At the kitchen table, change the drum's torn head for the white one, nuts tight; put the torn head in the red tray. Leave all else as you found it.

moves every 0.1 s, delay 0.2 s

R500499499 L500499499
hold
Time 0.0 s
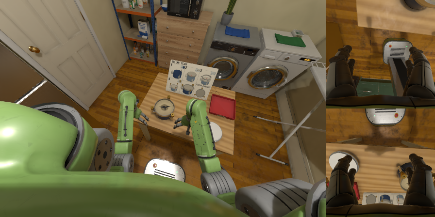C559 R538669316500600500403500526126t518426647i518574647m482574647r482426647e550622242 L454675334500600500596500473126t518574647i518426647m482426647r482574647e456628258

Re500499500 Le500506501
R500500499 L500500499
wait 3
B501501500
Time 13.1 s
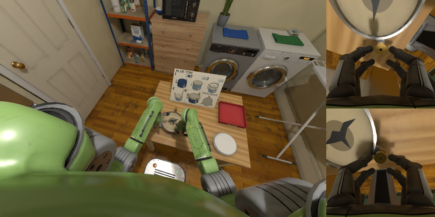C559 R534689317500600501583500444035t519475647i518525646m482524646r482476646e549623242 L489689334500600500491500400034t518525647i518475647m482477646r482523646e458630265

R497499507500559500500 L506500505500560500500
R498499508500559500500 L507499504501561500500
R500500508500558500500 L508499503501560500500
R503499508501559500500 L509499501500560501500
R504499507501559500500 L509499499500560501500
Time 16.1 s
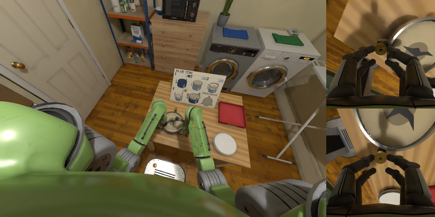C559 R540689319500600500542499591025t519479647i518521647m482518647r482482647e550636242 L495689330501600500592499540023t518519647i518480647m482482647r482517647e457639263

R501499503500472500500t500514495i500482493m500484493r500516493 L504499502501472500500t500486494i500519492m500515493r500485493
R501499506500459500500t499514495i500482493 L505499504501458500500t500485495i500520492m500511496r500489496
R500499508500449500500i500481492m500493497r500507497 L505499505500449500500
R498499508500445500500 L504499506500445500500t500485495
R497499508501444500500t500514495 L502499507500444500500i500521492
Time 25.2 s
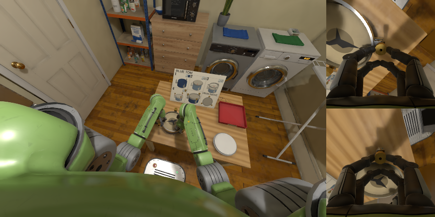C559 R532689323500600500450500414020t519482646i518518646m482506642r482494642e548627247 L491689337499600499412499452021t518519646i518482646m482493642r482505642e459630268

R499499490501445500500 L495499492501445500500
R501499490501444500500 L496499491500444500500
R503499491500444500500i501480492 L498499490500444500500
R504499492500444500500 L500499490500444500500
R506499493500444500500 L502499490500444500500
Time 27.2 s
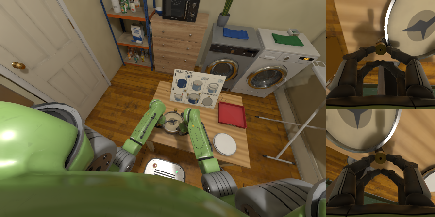C559 R537689316500600500596500528021t519481647i518519647m482507643r482493643e550620240 L492689329500600500597500475021t518519646i518482646m482493642r482505643e456623261

R498500498500513500500t500498500i500501500m500502500r500498500 L498500499500513500500t500502500i500499500m500498500r500502500
R496499499500524500500t500498500i500502500m500502500r500498500 L496500501500524500500t500502500i500498500m500498500r500502500
R494499499500536500500t500494500i500505500m500508501r500492501 L495499502500536500500t500505500i500495500m500492501r500508501
R493500500500547500500i500506499m500513502r500487502 L494499504500547500500t500504500i500495500m500488503r500513503
R492499502500553500500t500497500i500503500m500513503r500487503 L495499505500553500500t500502500i500497500m500488503r500514503
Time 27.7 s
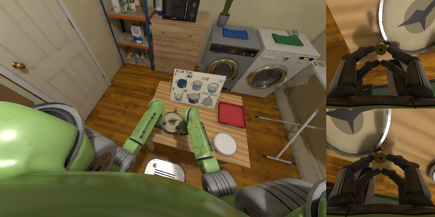C559 R536689316500600499600500493029t519477647i518523647m482510643r482490643e549621241 L491689330500600499582500443028t518523646i518478647m482489643r482509643e456624262

R493499504500556500500i500501499m500509502r500491502 L496499507500556500500m500491502r500510502
R493500505500557501500t500501500m500505502r500495502 L497500507500557500500m500495501r500506501
R495500506500557500500m500503501r500497501 L498500507500556500500m500497501
R496499506500558500500 L500499508501556500500m500498501r500502501
R498499507500558500500e499503503 L503499508501557500500e503509508
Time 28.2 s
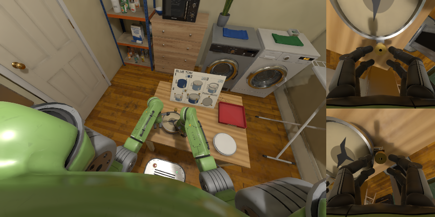C559 R532689319499600500547500412034t519475647i518525646m482524647r482476647e549625243 L489690334500600499495499400034t518525646i518475647m482477646r482523646e457627264

R500499507500557500500m500501500r500499500e499499503 L504500506500557500500e504510508
R502500507500557500500 L506499505500557500500
R503499508500557500500 L507499504500556501500
R505499507500557500500 L508499503500556501500
R506500505500557500500 L508499501500557500500
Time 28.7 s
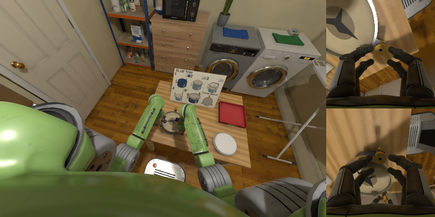C559 R532688323500600500446500416034t519475647i518525646m482525647r482475647e548625247 L491688338499600500411499454034t518525646i518475647m482476647r482525647e459630268

R508500503500557500500 L509499499500557500500
R508499501500557501500 L508500497500556500500
R508499500500557501500 L508500496500556500500
R508499499499558500500 L507500494500557500500
R509500497499557500500 L506499493500557500500
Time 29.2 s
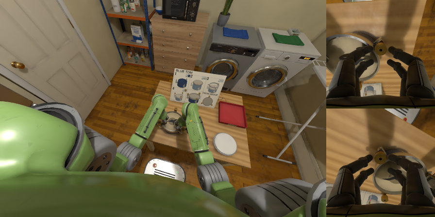C559 R536688325499600501400499505034t519475647i518525646m482525647r482475647e548629248 L495688337500600501415499553034t518525646i518475647m482476647r482525647e460632269

R508500495500557500500 L504500491499556500500
R506500493500557500500 L502500491500557500500
R505499491499557500500 L501499491500557500500
R503499491499557500500 L499499490500556500500
R502500491500556500500 L498499491500555501500
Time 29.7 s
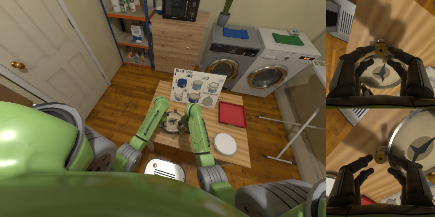C559 R540688322500600500455499589034t519475647i518525646m482525647r482475647e549633246 L497688333500600500504500600034t518525646i518475647m482476647r482525647e459635267

R500500492500548500500 L497500492500547501500
R499500493500537500500 L497500495500537500500
R499499496500520500500 L498500497500521500500
R500499498500507500500
hold
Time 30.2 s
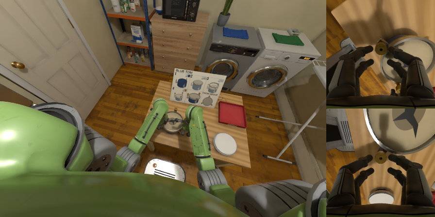C559 R540688319500600501529499596034t519475647i518525646m482525647r482475647e550635243 L496688330500600500571500570034t518525646i518475647m482476647r482525647e458637264

hold
R500500500t500504500i500498501m500497500r500503500 Lt500498500i500503500m500503500r500497500
R500500500500499500500t500506500i500492501m500495500r500505500 L499499499500499500500t500495500i500505500m500505500r500495500
Rt500506500i500495500m500495500r500505500 Li500505500m500505500r500495500
R499500500500499500500t500506500i500494500m500495500r500505500 L500499500500499500500t500495500i500505500m500505500r500495500
R499500500500499500500t500501500i500495500m500495500r500505500 L500499500500498500500t500499500i500503500m500502500r500498500
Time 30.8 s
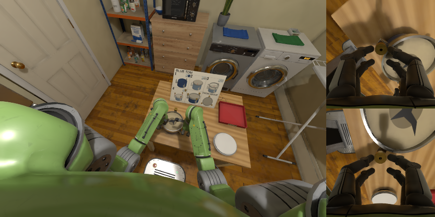C559 R540688319500600500529500596024t519480647i518521647m482521647r482479647e550635243 L496688330500600500571500570027t518522647i518479647m482479647r482521647e458637264

R500500500500496500500t500506498i500491498m500493498r500507498 L500500499500496500500t500495498i500508497m500507497r500493497
R500499501500485500500t500511495i500484494m500487495r500513495 L501500501500486500500t500490496i500516494m500513495r500486495
R500499503500472500500t500516493i500479490m500484492r500516492e500493504 L502500503500472500500t500486494i500520491m500518492r500482492e503500504
R499500506500457500500i500479491m500488494r500512494 L503499505500456500500i500519493m500513495
R498499508500445501500t500516494i500478491m500492497r500508497 L503499507500446500500t501486495i500520493m500508497r500492497
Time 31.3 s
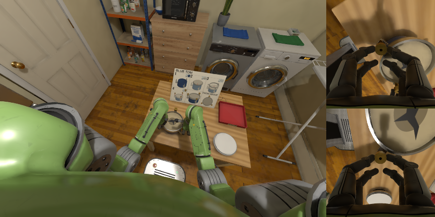C559 R541689320500600500507500600020t519482647i518519647m482507642r482493642e549635244 L497689331499600500554500584022t518519646i518482646m482493642r482507642e459637265

R496499508501440501500 L501499508500441500500
R495499507501440500500 L499498508500439500500
R493499505501440500500 L496499508500439500500i500520492
R492499504500439500500 L495499507500440500500
R491499502500440500500t500514495i500480492m500495498r500505498 L493499506501440500500
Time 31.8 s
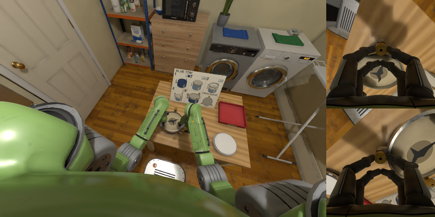C559 R538689324499600500417500555020t519482647i518518647m482506642r482494642e549632248 L497689336500600499453501588021t519519646i518482646m482494642r482506642e460634269

R490499500500440500500t500513495m500496498r500504498 L492499504500440500500e499498501
R491499497501440501500i500482493m500497499r500503499 L491499502500440500500
R491499496500439501500t500512496i500483494m500498499r500502499 L490499501500440501500
R492499494500439500500 L490499498500440501500
R494499492501440500500m500498499r500502499e500491495 L491499496500440500500e498497497
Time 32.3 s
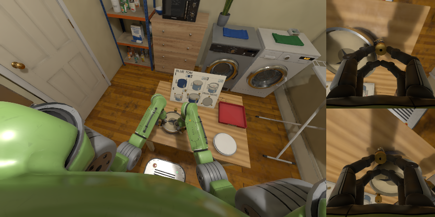C559 R534689324500600499413499450020t519482647i518519647m482506642r482494642e548629249 L493689338500600499400500497021t519519646i518481646m482494642r482506642e460632269

R495499491500440500500t500511496i500484494m500499499r500501499 L492499494500440500500
R497500490500440500500t500510496i500485494m500499500r500501500 L493499493500440500500
R499499490500440501500t500510497i500486495m500500501r500500501 L494499491500440500500
R501499490500440501500i500485495 L496499490500440500500
R504500490500439500500m500499500r500501500 L498499490500440500500
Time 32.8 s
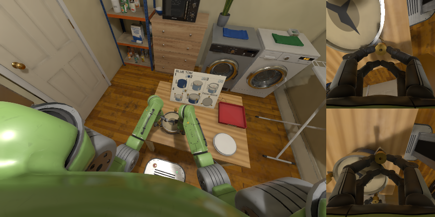C559 R532690320500600499506499400021t519482647i518519647m482507643r482493643e548626245 L489690335501600500457500409021t519518646i518481646m482494642r482506642e458630265

R505500491501439500500t500509497i500487496m500501500r500499500 L500499490500440500500
R507499493500440500500t500507498i500489497m500503501r500497501 L503499490499440500500
R508499494500440500500t500506498i500491497m500505501r500495501 L504499491499440500500
R509500496500440500500t499505498i500492497m500505501r500495501 L506499492500439500500
R509500498500442500500i500493497m500505501r500495501 L507499493500441500500
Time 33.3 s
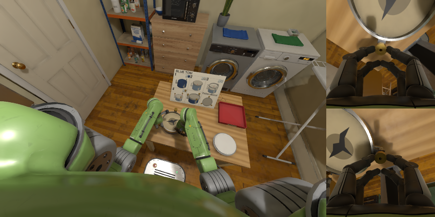C559 R534690317501600500592499461021t519481647i518519647m482510644r482490644e549622241 L490690331501600500562500421021t519519646i518482646m482494642r482506642e456625262

R508500500500450500500t500507498i500490497m500499500r500501500 L507499495500450500500
R506499500500462500500t500512496i500485495m500493498r500507498 L505499497500463500500
R503499500500479500500t500516494i500479492m500486495r500514495 L503499498500479500500i501520492
Ri500478491m500488495r500512495 Lt499487495i501520492
Rt500514495i500481493m500495498r500505498 Li501520492
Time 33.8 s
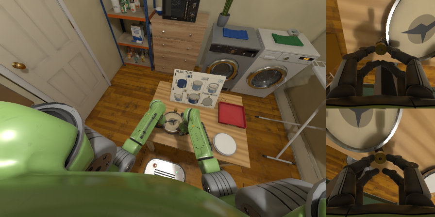C559 R538690316500600500593500537021t518482647i518519647m482507643r482493643e550620241 L493689329500600500599500488021t519519646i518482646m482494642r482506642e456622261

R500500499501500500500t500511496i500485494m500500499r500500499 Li502520492
Rt500509497i500488496m500502501r500498501 Li502520492
R500499499500500500500t500508497i500490496m500504501r500496501 Li502520492
Li502520492
Ri500489497 Li502520492
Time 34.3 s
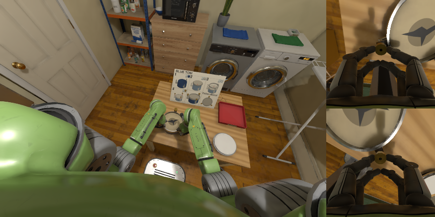C559 R538690316500600500592500538021t518481647i518519647m482508643r482492643e550620240 L493689329500600500599500489021t518519646i518482646m482494642r482506642e456622261

Rt500507498i500491497m500499500r500501500 Lt500490497i501515494m500505498r500495498
R500500499500501500500t500502500i500497500m500499500r500501500 L500499499500501500500t500497499i500505498m500502499r500498499
R500500499500503500500t500499500i500501500 L499499499500503500500t500501500i500499500m500499500r500501500
R499500499500507500500t500499500m500501500r500499500 L499499499500508500500t500501500i500499500m500499500r500501500
R498500499500513500500t500498500i500502500m500502500r500498500 L498499499500513500500t500501500i500499500m500498500r500502500
R496499498500524500500t500498500i500503500m500504500r500496500 L496499500501524500500t500502500i500498500m500498500r500502500
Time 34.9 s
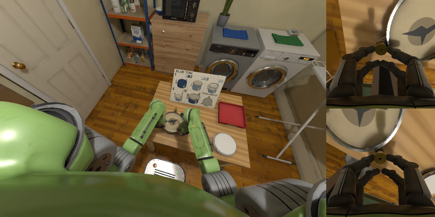C559 R538690317500600500594500533024t518480647i518520647m482509644r482491644e550620241 L492689329500600500599500484025t518521647i518480647m482492642r482507643e456622261

R494499498500536500500t500495500i500506500m500509501r500491501e500500500 L494500501501536500500t500505500i500495500m500492501r500508501e499509498
R492499499500546500500t500496499i500504499m500511502r500489502e499499501 L494500503500547500500t500506500m500488503r500513503
R492499501500551500500m500510502r500490502 L494499505500555500500t500503500i500497500m500487503r500513503
R493499503500554500500m500507502r500493502 L495499507500558500500t500499500m500490503r500510503
R493500504500555500500m500504501r500496501 L496500507500559500500
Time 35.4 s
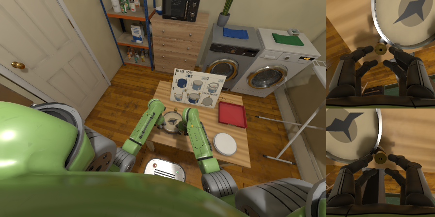C559 R535688317500600500594500466034t518475647i518525646m482520645r482480645e549620241 L490688331500600501564500423036t518527647i518475647m482482645r482519645e456624261

R494500505500555500500m500503501r500497501 L498499508500559500500m500497501r500503501
R495499506500555500500 L500499508501559501500r500502500
R497499506500555500500 L502499508501559500500m500499500
R498499507500555500500 L503500507500559500500
R500500507500555500500 L505499506500559500500
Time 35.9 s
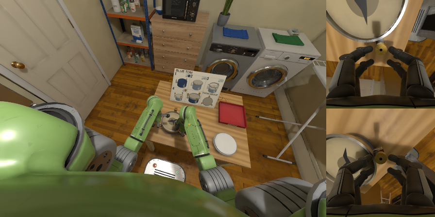C559 R532688320500600500522500402034t518475647i518525646m482525647r482475647e548624244 L489688335501600500463501407034t518525647i518475647m482476646r482525646e458628265

R502499507500555500500 L507499505501559501500
R504499507500555500500 L508499503501559500500
R505499506500555500500e500502506 L509499501500559500500e502502503
R506500504500555500500 L509499499500559500500
R507500503500555500500 L509499498500559501500
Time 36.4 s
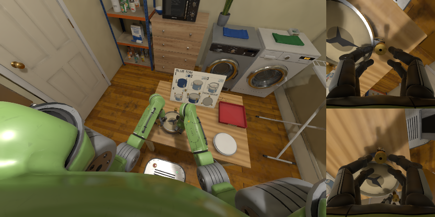C559 R533688324500600500428500430034t518475647i518525646m482525647r482475647e548627248 L493688338501600500401501490034t518525647i518475647m482475646r482525646e459630268

R508499502500555500500 L508500496501559501500
R508499500500555500500 L507500494501558500500
R508500498500555500500 L506500492500558500500
R508499497500555500500 L505499491500559500500
R508499495500555500500 L503499491500559500500
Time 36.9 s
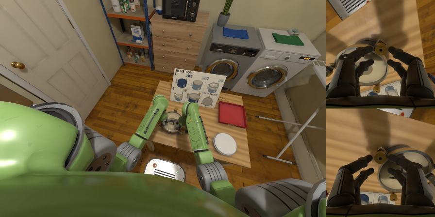C559 R537688325500600500403500524034t518475647i518525646m482525647r482475647e548630248 L497688336500600500444500583034t518525647i518475647m482475646r482525646e460632268

R506500494500553500500 L501499491500559500500
R504500494500546500500 L499499491500559500500
R503499495500536500500 L497500490500557500500
R502499496500521500500 L496500492501548500500
L497500495501537500500
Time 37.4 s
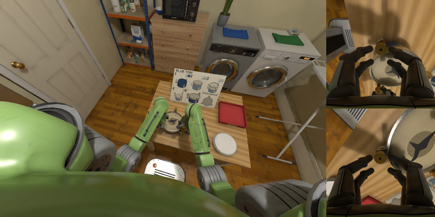C559 R540688323500600500456499590034t518475647i518525646m482525647r482475647e549633246 L497688331500600500547500588034t518525647i518475647m482475646r482525646e458635265

L498500497500521500500
hold
hold
hold
Rt500505500i500496500m500495500r500505500 Lt500495500i500505500m500504500r500495500
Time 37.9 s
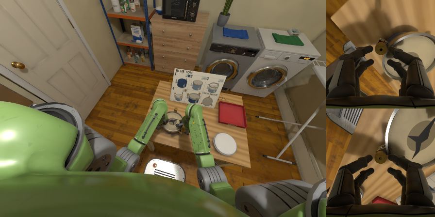C559 R540688322500600500462500593034t518475647i518525646m482525647r482475647e549633246 L496688330501600500574499567034t518525647i518475647m482475646r482525646e458636264

R499500500 L500499499500499500500
R499500500500499500500t500505500i500496500m500494500r500506500 Lt500495500i500505500m500504500
Rt500505500i500496500m500494500r500506500 L500500500500499500500t500495500i500505500m500504500r500495500
R500499499500499500500t501500500i500496500 Lt501500500i500505500m500504500r500496500
R500499500500496500500t500499500i500496501 L500500499500496500500t500499499i500501499m500502500r500499500
R499500501500485500500t500504499i500497499m500496499r500504499e500494502 L501500501500485500500t500494498i500509497m500506498r500494498e502504503
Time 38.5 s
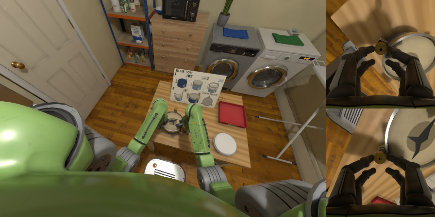C559 R540688322500600500461500592024t518480647i518520646m482518647r482482647e549633246 L496688330501600500573499568023t518519647i518480647m482480646r482519646e458636264

R497500503500472500500t500510497i500490496m500489496r500511496 L502499503500472500500t500487496i500515494m500513495r500487495
R495500504500459500500t500515495i500483493m500483493r500517493 L503499505500457500500t500484494i500520492m500517493r500482493
R494499504500449500500t500515494i500480492m500484492r500516492 L503499507500447500500r500487494
R492499503500444500500t500516494i500480492m500489495r500511495 L501499507500442500500t500484494i500521492m500508497r500492497
R491499502500444500500t500515495 L499499508501441500500
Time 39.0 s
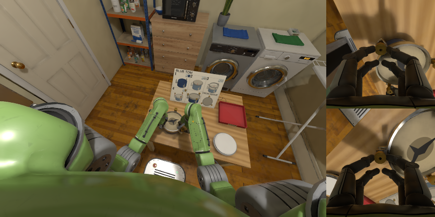C559 R539688324500600500423500564021t519481647i518519646m482506643r482494643e549631248 L497688332500600500532500595020t518518646i518482646m482493642r482506642e459636266

R491499500501444500500 L497499507501441500500
R491499498501444500500m500491496r500509496 L496499506500442500500t501485494e502497505
R491499496500443500500t500513495i500483494m500492497r500507497 L494499505500441500500t501486495i500520493m500505498r500495498e502499505
R492499495499443500500t500512496i500485495m500495498r500505498e499495500 L493499504500441500500t501487495i500518493m500504498r500496498e500496503
R494500493500444500500t500510496i500487495m500496498r500504498 L492499503500441500500t500488496i500517494m500503499r500497499
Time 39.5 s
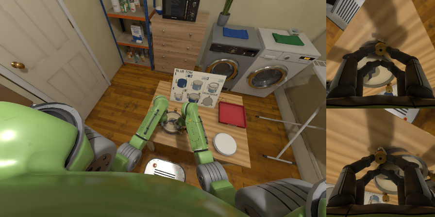C559 R534688325501600500406501466021t519482647i518518646m482506643r482494643e548628249 L496688337500600501432500573020t518518647i518482646m482494642r482506642e460634269

R495500492500444501500t500509497i500488496m500498499r500502499 L491499501500441500500t500489496i500516494m500501499r500499499
R496499491500444500500t500507498i500490497m500499500r500501500 L491499498501442500500i500515495m500501500r500499500
R498500491500444500500m500499500r500501500 L491499497501442500500t500490496i500514495m500501500r500500499
R500500491500444500500i500491497 L492499495500441500500m500501500
R501499491500444500500t499507498m500501500r500499500 L493499494500441500500r500499500
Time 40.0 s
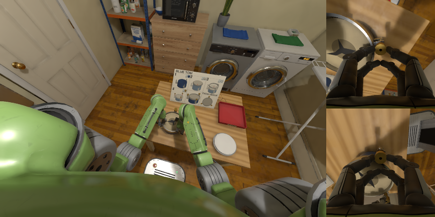C559 R532689321501600500481500402022t519481647i518519647m482507644r482493644e548627246 L492689338499600501403500475021t518518647i518481647m482493643r482507643e459631268

R503500491500443500500t499505498i500493498 L494499493500441500500
R505500492499443500500i500493498m500502500r500498500 L496499491500442500500t500488496i500517494m500503499r500497499
R507500493499444500500i500494499m500502501r500498501 L498499491500442500500
R507500494500444500500t500506498i500490497m500499500r500501500 L499499490500441500500i500516494m500502499
R508499496500444500500t500510497i500485495m500494498r500506498e501498496 L501499490500441500500t500489496i500515494m500501499r500499499e497496493
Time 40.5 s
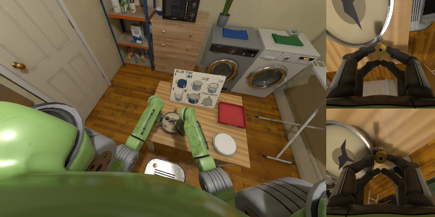C559 R533689318501600500575499434022t518482647i518520647m482508644r482492644e549624242 L489689335499600500477500403020t518518647i518481647m482493643r482507643e457627264

R509499498500443500500t500511496i500484494m500492496r500508496 L503500491500441500500t500490496i500513495m500499500r500501500
R509500500500443501500m500494497r500506497 L505500492500441500500t500491497i500512496
R508500501500445500500t501509497i500488496m500497499r500503499 L506499493500443500500i500513495
R506500502500453500500t501508497i500489497m500498500r500502500 L506499495501452500500t501489496i500516494m500503499r500497499
R505499502500463500500m500499500r500501500 L505499497501463500500t501488496i500517494r500496499
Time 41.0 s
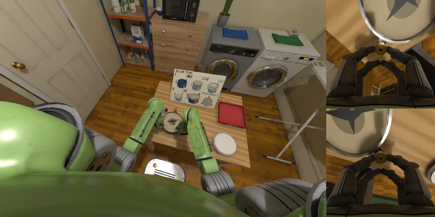C559 R537689317500600500595500531021t518482647i518519646m482506643r482494643e550621241 L490689330500600499575500434021t518518647i518481647m482492643r482508643e456624262

R503498501500479500500i500490498 L502499498500479500500
R501498500t500506498i500491498m500501500r500499500 L501497499i500516494r500498499
R500496500500499500500i500492497 L500496499500499500500t500489496i500515495m500501500r500499500
R499494499t500505499i500493498m500502501r500498501 L500495499t500490496i501513495m500499500r500501500
R499492499t500504499m500502501r500498501 L500492499t499491497i501512496r500502501
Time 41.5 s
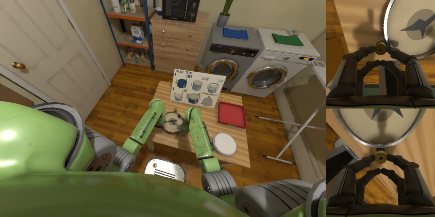C559 R539689317500600500572500569022t519482647i518520647m482507644r482492644e550620241 L492688329500600500596500473020t519518647i518481647m482493643r482506643e456622261

R500490499t500505499 L500490499t499492497i501511497m500498501r500502501
R500489499i500494498 L500489499i501512496
R500489499t500504498i500495498m500502500r500498500 L500489499t500491497i501513496m500500501r500500499
R500492499t500504499i500495499m500502501r500498501 L500492499i501513496
Rt500503499i500496499m500503501r500498501 Lt501492497i501512496r500501500
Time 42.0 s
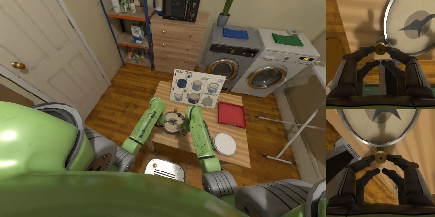C559 R539684317500600500572500569022t519482647i518520647m482509645r482491645e550618241 L492684330500600500596500473021t518518647i518481647m482491644r482508644e456620261

Rt500505499i500492498m500499500r500501500 Li501512496m500499500r500501501
Rt500505498m500498499r500502499 Lt500492497i501512496
Rt500504498i500494498m500499499r500501499 L500499500i501511496
R504499498500502500500m500501500r500499500 L501498505500498500500i501512496
R511498497500505500500t500503499i500495499 L502496512500495500500i501512496m500501499r500499500
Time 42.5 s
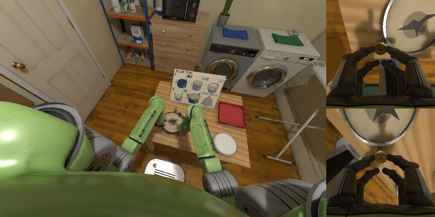C559 R539683317500600500573500569022t519482647i518521647m482510645r482490645e550618241 L492683329500600500596500473021t518518647i518481647m482491644r482509644e456620262

R519500495500509500500t500506498i500489496m500497499r500503499 L504495524500492500500i501513496
R526505494500512500500t500510497i500484495m500492497r500508497 L507496535500489500500t500491497i501513496
R530517493500513500500i500483494m500491496r500509496 L510498545501486500500i501513496
R531528493500514499500i500485495m500494498r500506498e501504496 L511502550501484500500i501513496e518500545
R532535493500514499500t500509497i500489496m500498499r500502499 L510508552501484500500
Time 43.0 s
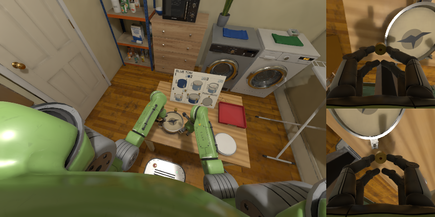C559 R548684316500600500582500558021t519482647i518519647m482507644r482493644e551619238 L494681342500600499599500486021t518518647i518481647m482491643r482508644e463618276

R531536493500514500500t500507497i500491497m500501500r500499500 L509515550501484500500
R527536494501513500500t500506498i500493498m500502501r500498501 L508525542502487499500t500492497i501512496m500499500
R521534495501510499500t500505498i500494498m500503501r500497501 L506534532502490499500
R512529496501506499500t500506498i500492498m500500501r500499500 L505542524502492500500
R505522497m500499500r500501500 L504544518502494500500
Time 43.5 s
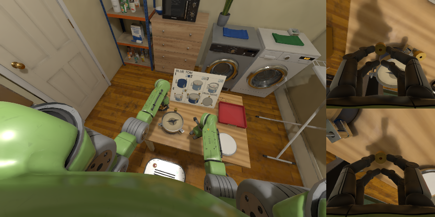C559 R564703312499600500593501536022t519482647i518520647m482508644r482492644e551624238 L499690367500600498599500513021t518518647i518481647m482491643r482508644e471617298

R502514499t500507498i500489497m500497499r500503499 L502540510502496500500t500491497i501513495m500501500r500499499
R500507499 L501531504i501514495m500502500
R499502499t500506498i500491497m500500499r500501500 L500520501
Ri500493498m500502501r500498501 L500511499
R500500499500501500500t500504499i500494499m500503501r500497501 Li501513496
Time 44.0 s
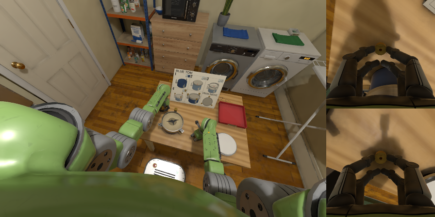C559 R566711312500600500594500533021t519482647i518520647m482507644r482493644e551626239 L501709374500600499598501521021t518518647i518481647m482492643r482507643e474618308

Ri500495499 L500501498
Rr500498501 L500500499i501512496m500499500r500501500
hold
Rt500503499i500496499r500499500 Lt500494498i501509497
Rt500501500i500499500r500500499 Lt500498499i500503499
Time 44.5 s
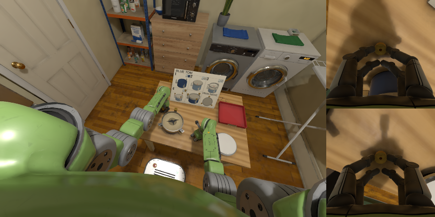C559 R566711312500600500595500532022t519481647i518520647m482510645r482490645e552626239 L501711374500600500598500521021t518518647i518481647m482492643r482508643e475619308

R499499499t500499500i500501500 L500499499t500501500i500499500
Rt500499500i500501500m500501500r500499500 L500498499t500501500i500499500m500499500r500501500
R500497499t500498500i500502500m500503500r500498501 L500497499t500502500i500498500m500498500r500502500
R500492499t500497500i500502500m500503500r500497501 L499491499t500502500i500498500m500497500r500503500
R500486499t500495500i500505500m500508501r500492501 L499484499500501500500t500505500i500495500m500492501r500508501
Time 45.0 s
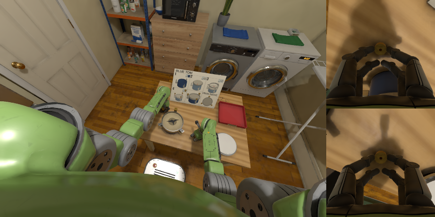C559 R566711312500600500595500532025t519480647i518522647m482510645r482489645e552626239 L501711374500600500598500521025t518520647i518479647m482491643r482509643e474619307

R501476499500501500500t500493499i500507499m500513501r500487501 L499476498500508500500t500507500i500494500m500487503r500514503
R502467499500503500500t500495499i500504499m500512501r500488501 L500470497500517500500m500487503r500513503
R504463498500505500500m500509501r500491501 L500466496500532500500i500498499m500490502r500510502
R505464498499506500500 L500467496500545500500r500506501e497500493
R504472499499505500500 L500473497500553500500e498503496
